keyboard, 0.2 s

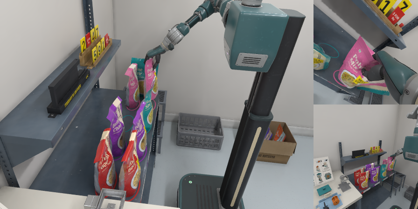R 6 601 1284, -5 100 0, -100 -5 4, 3, tips 18 45 122, 22 64 128, 4 62 126, -12 66 121, -30 93 108. Base. Camera 850, 3 55 84, 100 -5 0

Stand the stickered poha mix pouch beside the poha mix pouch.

> d1 f14 x3
